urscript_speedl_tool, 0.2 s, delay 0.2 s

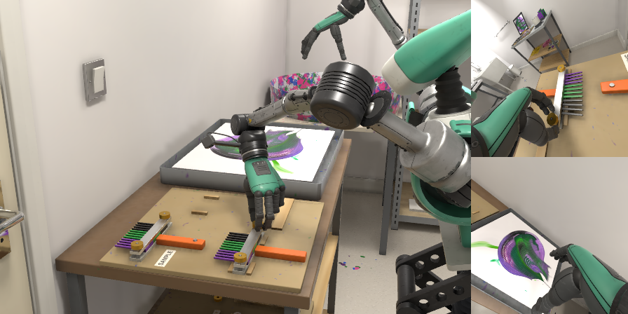R 270 244 1681, 0 100 0, -96 0 26, 96, tips 15 -12 123, 21 106 124, 4 106 125, -13 107 122, -28 104 102. L 48 525 1104, 0 100 0, -33 0 94, 29, tips 15 -25 124, 24 -69 125, 6 -69 125, -10 -41 66, -21 -39 60. Base. Camera 577, 0 32 95, 100 0 0

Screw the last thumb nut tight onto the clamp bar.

speedl(in_tool([0.000, 0.000, 0.000, 0.00, 0.00, 0.00]), a=5) # right
rq_move(0) # right
set_thumb([0.000, 0.000, 0.000]) # right
set_index([0.000, 0.000, 0.000]) # right
set_middle([0.000, 0.000, 0.000]) # right
set_ring([0.000, 0.000, 0.000]) # right
set_little([0.000, 0.000, 0.000]) # right
speedl(in_tool([0.000, 0.000, 0.000, 0.00, 0.00, 0.09]), a=5) # left
rq_move(208) # left
set_thumb([0.000, 0.000, 0.000]) # left
set_index([0.000, -0.005, 0.001]) # left
set_middle([0.000, -0.002, 0.006]) # left
set_ring([0.000, 0.000, 0.000]) # left
set_little([0.000, 0.000, 0.000]) # left
set_base([0.000, 0.000, 0.00])
